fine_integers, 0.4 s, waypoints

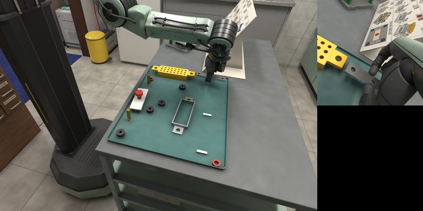R 681 96 918, 0 0 -100, 5 100 0, 7, tips 23 37 129, 26 74 131, 8 52 78, -13 50 70. Camera 703 -604 1370, -24 70 -68, 94 34 1
68081,9610,91818,736,31400,34,732,2285,3667,12857,2551,7402,13051,813,5218,7776,-1339,4980,6986

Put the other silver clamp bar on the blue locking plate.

65519,12958,98615,1327,31406,-1,0,2431,5203,12100,2722,5819,12230,813,5421,7612,-1339,5086,6736
